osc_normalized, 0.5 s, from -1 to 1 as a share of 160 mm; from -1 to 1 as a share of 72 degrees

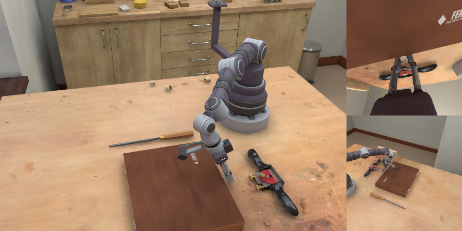R 162 278 38, -40 -1 -92, 2 -100 0, 17. Camera 439 854 648, -18 -81 -56, -98 22 0

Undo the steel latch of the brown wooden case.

[0.001, -0.003, 0.001, -0.001, -0.001, 0.002, 0.19]
